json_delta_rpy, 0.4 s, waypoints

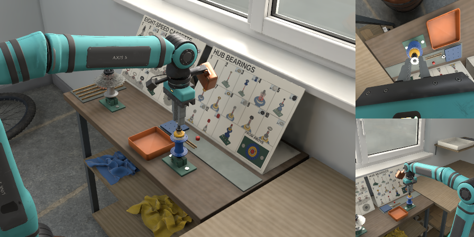R 563 -34 181, 0 0 -100, 8 100 0, 20. Camera -57 -912 873, 48 69 -54, 82 -58 0

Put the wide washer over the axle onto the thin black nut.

{"arm": {"position": {"x": -0.8, "y": -0.2, "z": -21.1}, "rotation": {"roll": 0.0, "pitch": -0.1, "yaw": 0.0}, "grip": 0.16}}
